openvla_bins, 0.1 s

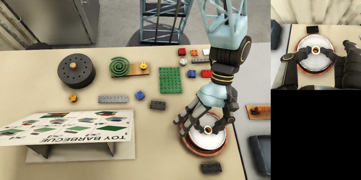R 260 136 578, -4 91 40, -100 -6 3, 25, tips 0 -25 176, 30 96 176, 0 23 177, -30 108 171. Camera 666, -4 -39 -92

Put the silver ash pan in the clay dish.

128 129 130 128 128 128 17 128 128 128 128 128 128 128 128 128 128 128 128
